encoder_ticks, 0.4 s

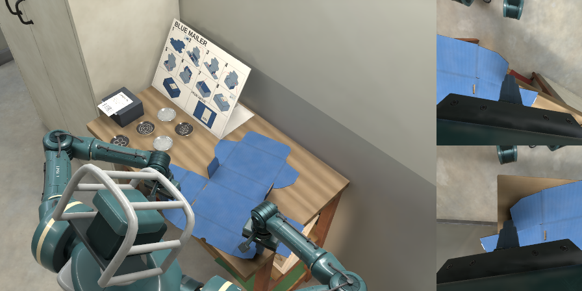R joints 85 50 -96 118 82 -83 69, 392 -184 27, 1 -1 -100, 1 100 -1, 0. L joints 86 48 -97 117 83 -83 71, 393 174 31, 1 1 -100, 0 100 1, 0. Torso joints 301. Base. Camera -268 -408 1340, 56 32 -76, 49 -87 0
3012,2614,958,3391,2977,1102,2837,0,3026,2591,950,3384,2987,1101,2850,0,301,0,0,2048

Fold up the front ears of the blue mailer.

3046,2574,994,3394,3027,1064,2872,0,3057,2549,985,3383,3037,1065,2884,0,301,0,0,2048
